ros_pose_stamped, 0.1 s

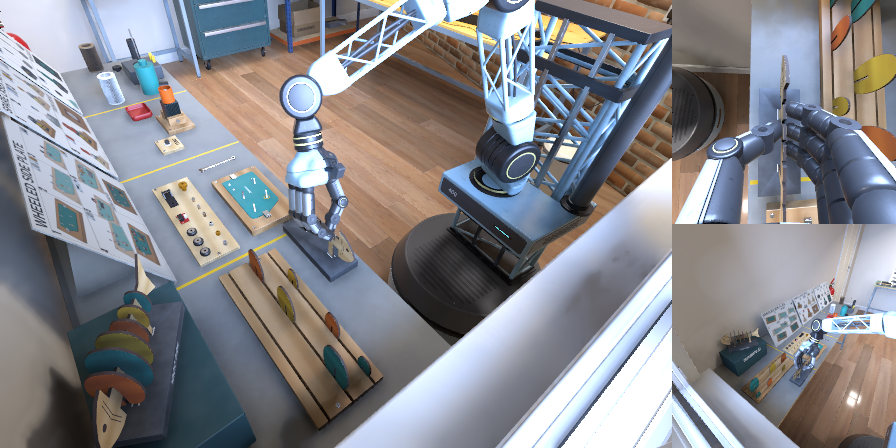R 698 22 852, 5 43 -90, 99 6 9, 0, tips 0 -12 175, 30 9 178, 0 9 177, -30 9 177. Camera 985 522 1439, -38 -60 -71, -86 52 2
pose: {position: {x: 0.6979, y: 0.0215, z: 0.8516}, orientation: {x: -0.660, y: -0.717, z: -0.182, w: 0.132}}
gripper: {position: 0.0000}
thumb: {thumb_x: 0.0000, thumb_y: -0.0124, thumb_z: 0.1748}
index: {index_x: 0.0303, index_y: 0.0091, index_z: 0.1776}
middle: {middle_x: 0.0000, middle_y: 0.0092, middle_z: 0.1772}
ring: {ring_x: -0.0303, ring_y: 0.0092, ring_z: 0.1773}

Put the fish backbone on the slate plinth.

pose: {position: {x: 0.6979, y: 0.0217, z: 0.8513}, orientation: {x: -0.660, y: -0.717, z: -0.181, w: 0.131}}
thumb: {thumb_x: 0.0000, thumb_y: 0.0016, thumb_z: 0.1688}
index: {index_x: 0.0303, index_y: 0.0031, index_z: 0.1756}
middle: {middle_x: 0.0000, middle_y: 0.0008, middle_z: 0.1732}
ring: {ring_x: -0.0303, ring_y: -0.0004, ring_z: 0.1733}
